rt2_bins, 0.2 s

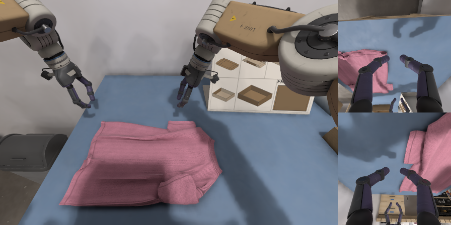R 538 -37 886, 0 33 -94, -100 0 0, 24, tips 0 -20 146, 0 20 147. L 530 296 887, 0 -20 -98, 100 0 1, 23, tips 0 20 146, 0 -20 146. Base. Head 0 45. Camera 119 2 1244, 70 0 -71, 0 -100 0

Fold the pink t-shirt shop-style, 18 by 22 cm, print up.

0 125 126 126 124 130 117 206 128 128 128 128 128 128 126 125 126 128 128 128 208 128 128 128 128 128 128 128 128 128 128 128
